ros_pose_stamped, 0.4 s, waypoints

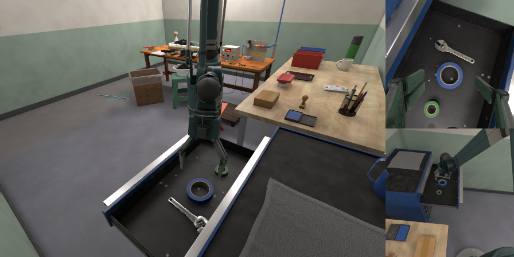R 497 -796 126, 11 -31 -94, -94 -35 0, 138. Camera 780 -1216 661, -50 66 -56, 81 59 -2
pose: {position: {x: 0.4971, y: -0.7964, z: 0.1255}, orientation: {x: 0.809, y: -0.563, z: 0.137, w: 0.096}}
gripper: {position: 0.1379}

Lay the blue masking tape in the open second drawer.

pose: {position: {x: 0.4898, y: -0.7772, z: 0.2075}, orientation: {x: 0.809, y: -0.563, z: 0.140, w: 0.098}}
